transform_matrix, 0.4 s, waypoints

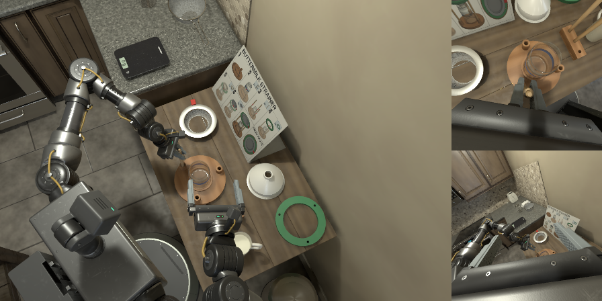R 386 -109 646, 54 79 -29, 78 -60 -18, 110. L 471 186 172, 29 -39 -87, -81 -59 0, 13. Base. Camera 193 -336 1592, 27 27 -92, 75 -66 3
right matrix: 0.319 0.777 0.542 0.386 0.127 -0.602 0.788 -0.109 0.939 -0.183 -0.291 0.646; gripper: 0.110
left matrix: 0.514 -0.806 0.293 0.471 -0.704 -0.592 -0.393 0.186 0.490 -0.004 -0.872 0.172; gripper: 0.013
base: 0.000 0.000 0.000

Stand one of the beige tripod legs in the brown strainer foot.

left matrix: 0.514 -0.806 0.293 0.471 -0.704 -0.592 -0.392 0.187 0.489 -0.005 -0.872 0.174; gripper: 0.037
